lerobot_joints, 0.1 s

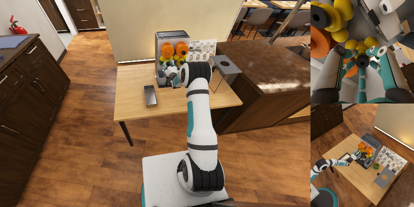R joints 7 53 89 -10 -53 -81, 891 -74 235, 100 1 0, -1 100 6, 43, tips 0 -30 146, 28 -9 146, 17 24 147, -17 24 146, -28 -9 146. Torso joints 603. Base. Head -9 52. Camera 18 175 823, 61 -9 -78, -15 -99 0
{"j1.pos": 7.5, "j2.pos": 52.9, "j3.pos": 89.3, "j4.pos": -10.0, "j5.pos": -52.8, "j6.pos": -80.6, "grip.pos": 27, "thumb_x.pos": 0.0, "thumb_y.pos": -29.8, "thumb_z.pos": 146.2, "index_x.pos": 27.9, "index_y.pos": -9.4, "index_z.pos": 146.4, "middle_x.pos": 17.3, "middle_y.pos": 24.1, "middle_z.pos": 146.5, "ring_x.pos": -17.1, "ring_y.pos": 23.5, "ring_z.pos": 146.4, "little_x.pos": -28.4, "little_y.pos": -8.9, "little_z.pos": 146.3, "t1.pos": 603.2, "forward.pos": 0.0, "left.pos": 0.0, "turn_left.pos": 0.0, "pan.pos": -8.6, "tilt.pos": 51.5}

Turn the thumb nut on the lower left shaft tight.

{"j1.pos": 7.3, "j2.pos": 52.9, "j3.pos": 89.4, "j4.pos": -9.2, "j5.pos": -52.9, "j6.pos": -106.4, "grip.pos": 27, "thumb_x.pos": 0.0, "thumb_y.pos": -29.9, "thumb_z.pos": 146.2, "index_x.pos": 27.3, "index_y.pos": -8.6, "index_z.pos": 146.4, "middle_x.pos": 17.5, "middle_y.pos": 24.4, "middle_z.pos": 146.6, "ring_x.pos": -17.1, "ring_y.pos": 23.5, "ring_z.pos": 146.3, "little_x.pos": -28.5, "little_y.pos": -8.8, "little_z.pos": 146.2, "t1.pos": 603.2, "forward.pos": 0.0, "left.pos": 0.1, "turn_left.pos": 0.0, "pan.pos": -8.6, "tilt.pos": 51.6}
